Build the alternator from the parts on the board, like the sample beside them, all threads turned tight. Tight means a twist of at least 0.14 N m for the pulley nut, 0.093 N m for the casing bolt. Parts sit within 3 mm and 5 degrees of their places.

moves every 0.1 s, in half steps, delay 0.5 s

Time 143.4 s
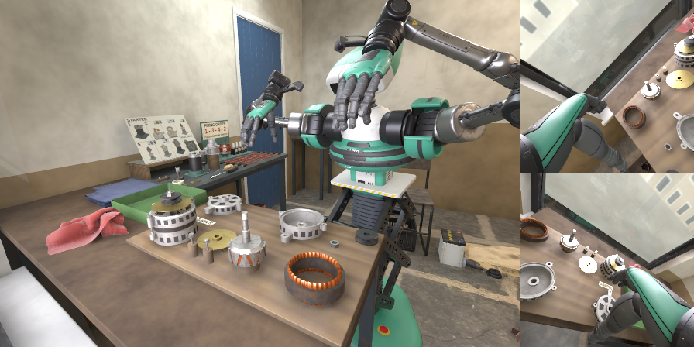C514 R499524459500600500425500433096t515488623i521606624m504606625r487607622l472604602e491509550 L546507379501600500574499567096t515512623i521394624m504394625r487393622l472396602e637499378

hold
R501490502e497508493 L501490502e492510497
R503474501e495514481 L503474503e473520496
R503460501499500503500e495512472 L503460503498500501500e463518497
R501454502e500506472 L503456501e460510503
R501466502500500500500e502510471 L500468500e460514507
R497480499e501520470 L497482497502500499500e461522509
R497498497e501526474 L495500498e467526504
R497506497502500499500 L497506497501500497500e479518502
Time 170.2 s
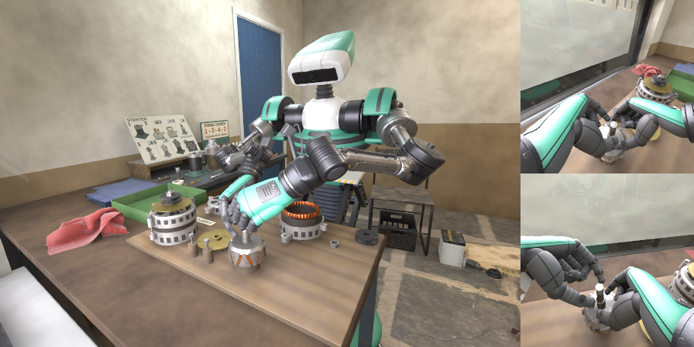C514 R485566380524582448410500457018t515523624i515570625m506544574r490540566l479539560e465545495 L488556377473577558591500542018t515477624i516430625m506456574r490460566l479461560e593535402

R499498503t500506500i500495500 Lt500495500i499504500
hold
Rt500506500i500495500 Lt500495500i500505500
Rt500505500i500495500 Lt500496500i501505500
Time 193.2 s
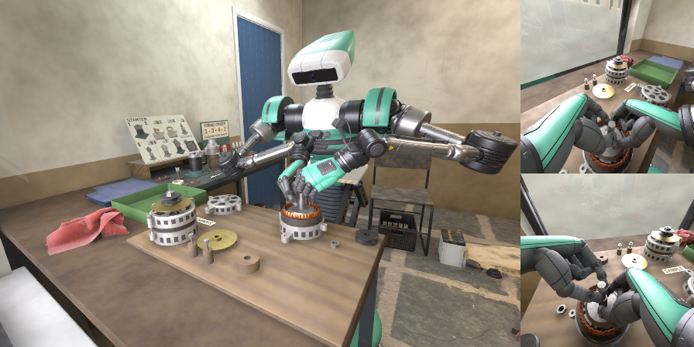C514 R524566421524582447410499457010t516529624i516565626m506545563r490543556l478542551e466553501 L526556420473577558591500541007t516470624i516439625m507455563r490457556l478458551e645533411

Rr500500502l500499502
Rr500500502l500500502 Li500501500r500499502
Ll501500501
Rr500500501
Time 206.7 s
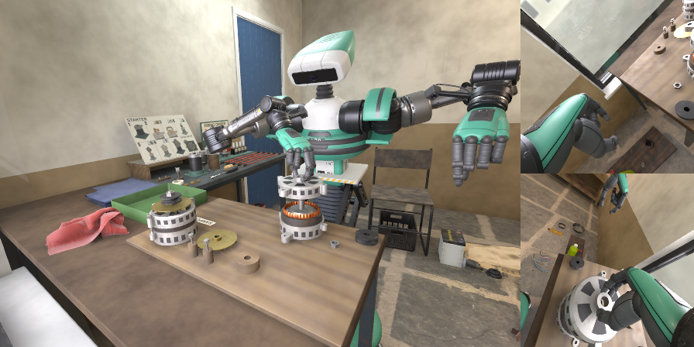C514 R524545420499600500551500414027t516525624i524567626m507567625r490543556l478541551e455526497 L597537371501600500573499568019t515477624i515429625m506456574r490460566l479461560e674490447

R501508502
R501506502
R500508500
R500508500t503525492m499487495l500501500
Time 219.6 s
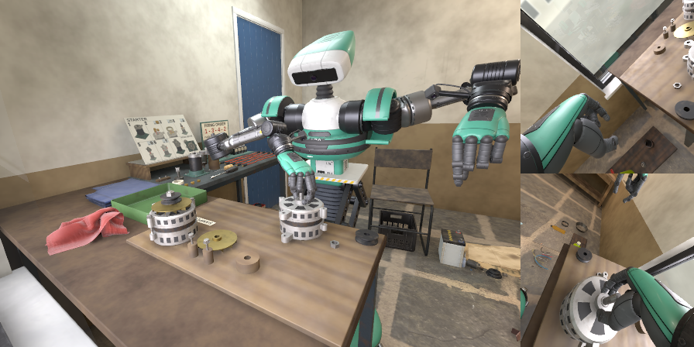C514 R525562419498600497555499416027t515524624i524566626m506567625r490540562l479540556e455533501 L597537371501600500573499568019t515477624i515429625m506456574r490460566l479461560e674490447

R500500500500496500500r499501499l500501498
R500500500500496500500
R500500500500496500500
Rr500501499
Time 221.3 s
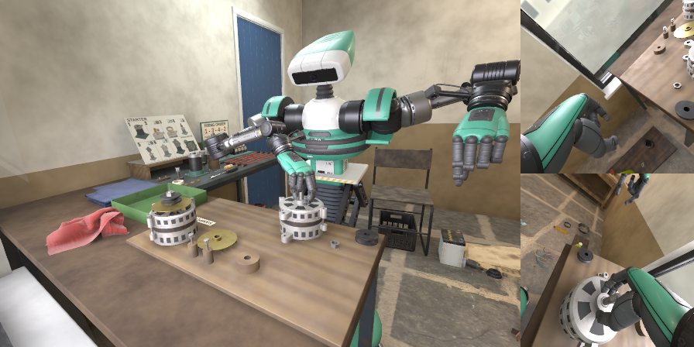C514 R525562419498600497557499418032t516522625i524568626m507569626r490543556l478542551e455533501 L597537371501600500573499568019t515477624i515429625m506456574r490460566l479461560e674490447

Rr500501503l500500502
Rr500500502l500500502
Rr500500502
R501498502
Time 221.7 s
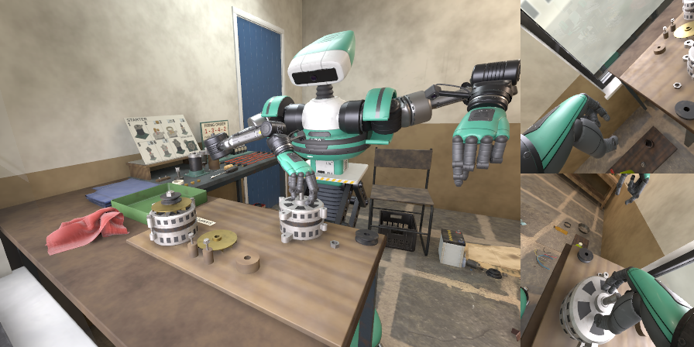C514 R525562419498600497557499418048t516515625i524578626m507578626r490541560l478540555e455533501 L597537371501600500573499568019t515477624i515429625m506456574r490460566l479461560e674490447

R501496502l500499501
R500496500
hold
hold
hold
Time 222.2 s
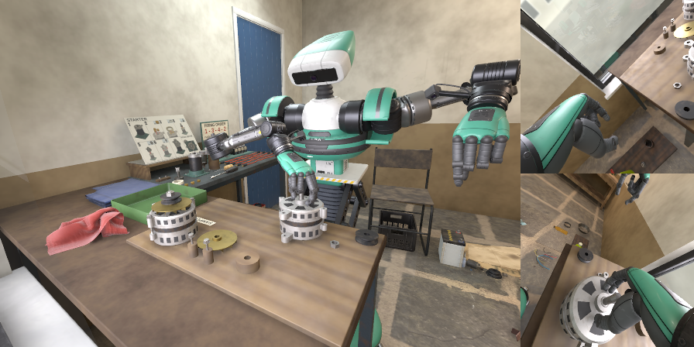C514 R525562419498600497557499418048t516515625i524578626m507579626r490540565l478540559e455533501 L597537371501600500573499568019t515477624i515429625m506456574r490460566l479461560e674490447

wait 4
Rt499505500i500494500m500494500
R500502500
Rt500505500i500493500m500494500
Rt500505500i500493500m500494500
Rt500505500i500493500m500494500
Rt500505500i500493500m500494500
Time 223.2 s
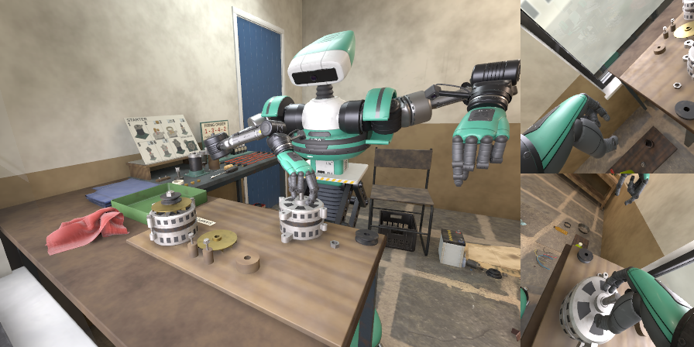C514 R525562419498600497557499418048t516515625i524578626m507579626r490540566l478539560e455533501 L597537371501600500573499568019t515477624i515429625m506456574r490460566l479461560e674490447

Rt500500499m500494500
Rt500505499i499496499m500498499
Rt501512498i499494498m500496498r500500498l501501498
Rt502519496i498492497m499493497r500500497
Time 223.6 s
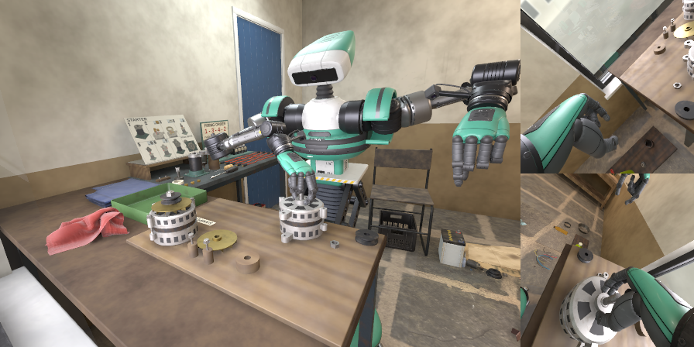C514 R525562419498600497557499418034t515521625i524570626m507571626r490540566l478539560e455533501 L597537371501600500573499568019t515477624i515429625m506456574r490460566l479461560e674490447

Rt502520495i498491497m499492497r500500497l501500497
Rt501520495i498489497m499491497r500500497l501500497
Rr500500497
Rr500500497l500500498
Rr500500497l500500498
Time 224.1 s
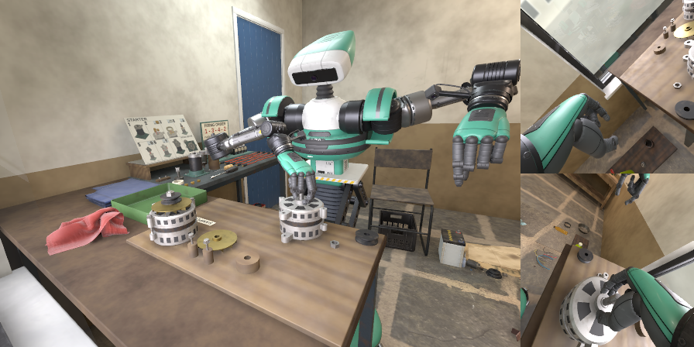C514 R525562419498600497557499418028t515523625i524565626m507567626r490540565l479539559e455533501 L598537371501600500573499568019t515477624i515429625m506456574r490460566l479461560e674490447

hold
Rr500501497l500501498
hold
hold
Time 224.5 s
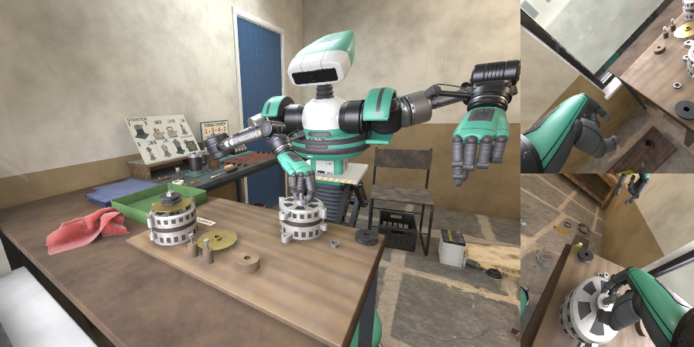C514 R525562419498600497557499418026t515524625i524565626m506566626r490540561l479540556e455533501 L597537371501600500573499568019t515477624i515429625m506456574r490460566l479461560e674490447

R501500502500498500500r499501499l500501498
R501500502500496500500
R500500500500494500500
R500498500500494500500r500502499
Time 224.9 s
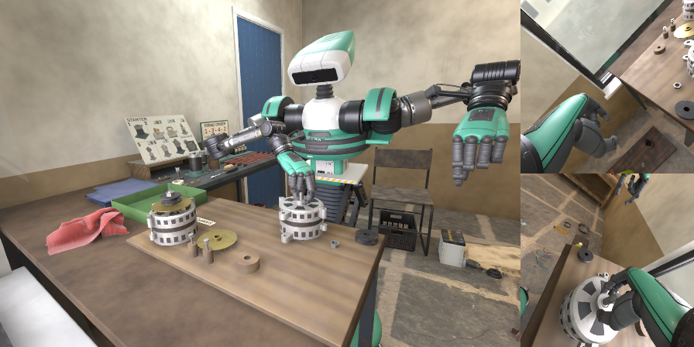C514 R525562419498600497557499418026t515524625i524565626m506566626r490541558l479540553e455533501 L597537371501600500573499568019t515477624i515429625m506456574r490460566l479461560e674490447

hold
hold
Rt500515497i499492498m500493498
Rt500505499i500497499m500498499
Rt500499500i500501500m500501500r500499500
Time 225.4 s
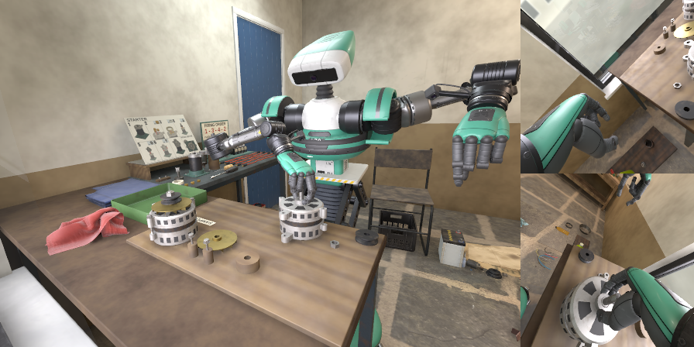C514 R525562419498600497559499420026t515524625i524565626m506566626r490542556l478541551e455533501 L597537371501600500573499568019t515477624i515429625m506456574r490460566l479461560e674490447

Rt500499500i500501500m500501500
Rt500499500i500502500m500502500
Rt500498500i500502500m500502500
Rt500495500i499507500m500506500r500500501l500499501
Rt500491500i499511500m500510500r500500504l500499503
Rt500495499r500499503
Rm501504499r500498507l501499506
Rr500499505l500500504
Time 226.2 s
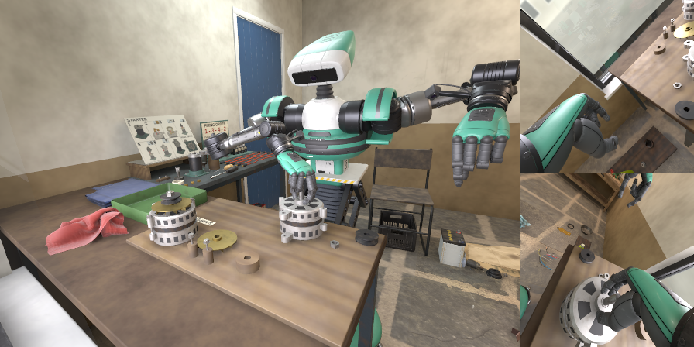C514 R525562419498600497561499420031t515522625i524567626m505568626r490542556l478541551e455533501 L597537371501600500573499568019t515477624i515429625m506456574r490460566l479461560e674490447

Rl500500503
Rr500500502l500500502
Rr500500502
hold
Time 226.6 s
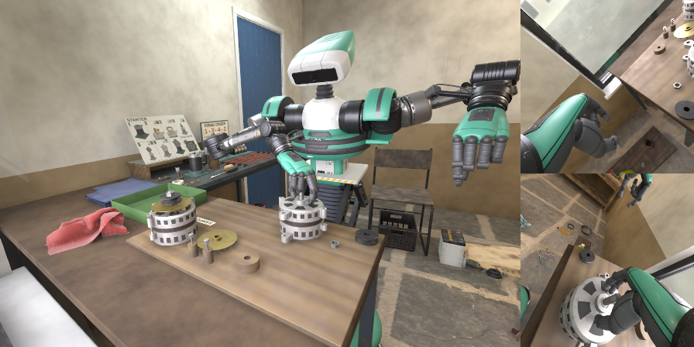C514 R525562419498600497561499420048t515515624i523578626m506578626r490541559l478540554e455533501 L597537371501600500573499568019t515477624i515429625m506456574r490460566l479461560e674490447

Rr500500501
R498498501l501499501
hold
hold
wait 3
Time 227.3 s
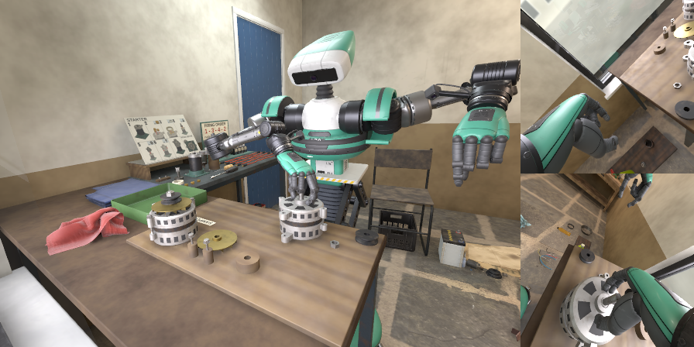C514 R525562419498600497561499420048t515515624i523578626m506578625r490540566l478540559e455533501 L597537371501600500573499568019t515477624i515429625m506456574r490460566l479461560e674490447

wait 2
Rt500505500i501494499m500495500
R500502500
Ri500494499m500495500
Rt500504500i500496500m500495500
Ri500496500m500496500
Rt500503500i500496500m500496500
Rt500503500i500496500m500496500
Rt500503500i500496500m500496500
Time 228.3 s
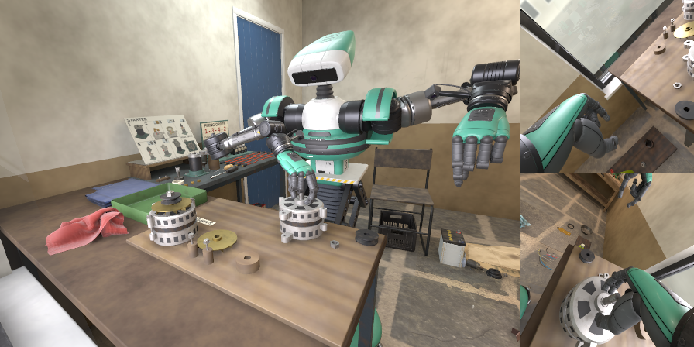C514 R524562419498600497561499420041t515518624i524574625m506574625r490540566l479539560e455533501 L597537371501600500573499568019t515477624i515429625m506456574r490460566l479461560e674490447

Rt500499500i500499500m500501500
Rt500506499i499498499m500497499r500500499l500500499
Rt501513498i499495499m500494498r500500497l500500498
Rt501519496i499493498m499491497l501500497
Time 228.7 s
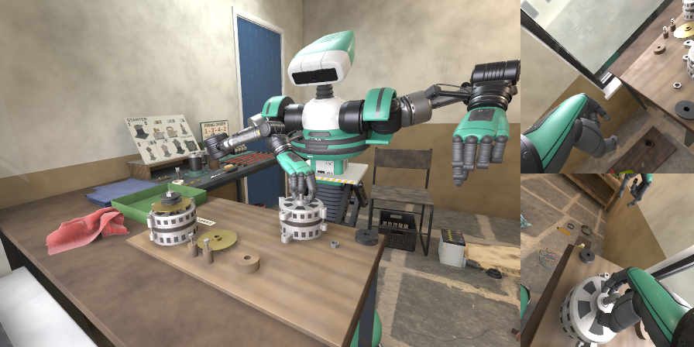C514 R524562419498600497561499420032t515522624i524569625m506569625r490540566l479539560e455533501 L597537371501600500573499568019t515477624i515429625m506456574r490460566l479461560e674490447

Rt501517496i499493498r500500497
Rt501518496i499491498m500490497r500500497l501501497
Rt501518495r500500497
Rm500490497r500500497l500500498
Rr500500497l500500498
hold
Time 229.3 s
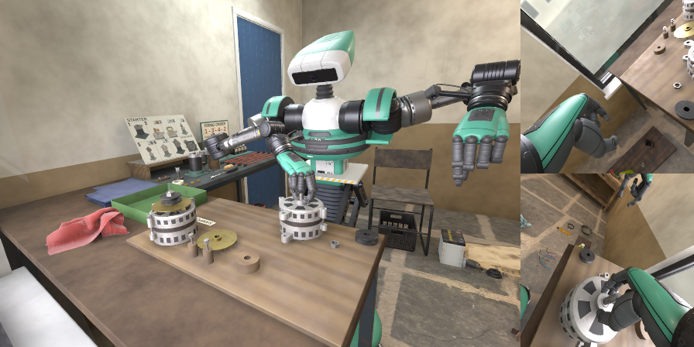C514 R524562420498600497561499420027t515524624i524566625m506567625r490540564l479539558e455533501 L597537371501600500573499568019t515477624i515429625m506456574r490460566l479461560e674490447

hold
R500500500500496500500r499501498l500501498
R500500500500494500500
R500500500500492500500
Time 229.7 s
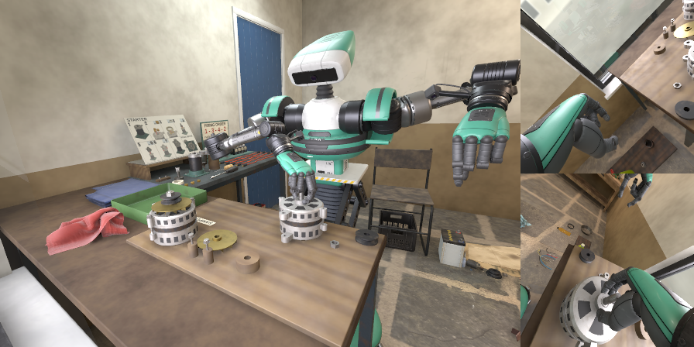C514 R524562419498600497561499420027t515525624i524566625m507567625r490540560l479540555e455533501 L597537371501600500573499568019t515477624i515429625m506456574r490460566l479461560e674490447

R501500502500492500500r500502499l500501499
hold
hold
R500500500
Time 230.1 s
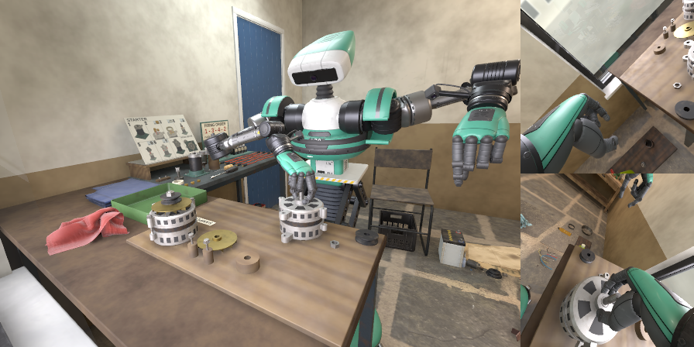C514 R524562419498600497562499421026t516525624i524566625m506567625r490541557l479540552e455533501 L597537371501600500573499568019t515477624i515429625m506456574r490460566l479461560e674490447

hold
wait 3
R500500500500498500500
hold
R500500500500496500500
